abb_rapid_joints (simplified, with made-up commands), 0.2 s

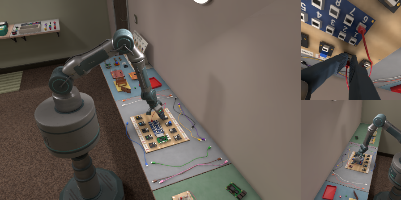R joints 34 56 111 126 15 -146, 538 -276 45, 42 -2 -91, 19 98 6, 9. Torso joints 307. Base. Camera -335 -1139 1063, 54 60 -58, 73 -68 -3
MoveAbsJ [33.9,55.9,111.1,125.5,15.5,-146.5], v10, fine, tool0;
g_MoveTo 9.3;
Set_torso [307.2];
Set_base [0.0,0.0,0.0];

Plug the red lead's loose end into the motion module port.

MoveAbsJ [33.9,54.2,111.9,122.8,15.0,-143.7], v80, fine, tool0;
g_MoveTo 6.9;
Set_base [-0.2,0.1,0.0];
